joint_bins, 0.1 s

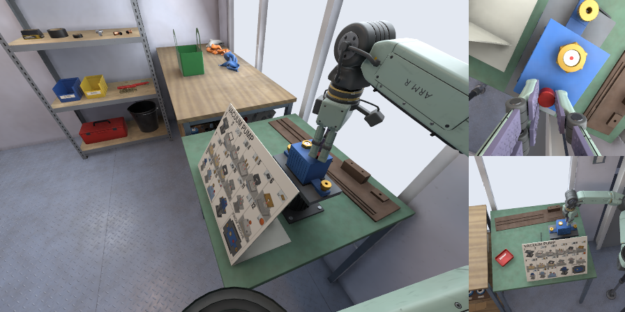R joints 85 113 -73 101 -64 102 152, 623 -226 258, 0 0 -100, 76 -65 0, 17. Torso joints 609. Base. Head 0 42. Camera 239 0 585, 74 0 -67, 0 -100 0

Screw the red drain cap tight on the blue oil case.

128 129 127 128 128 128 133 0 128 128 128 128 128 128
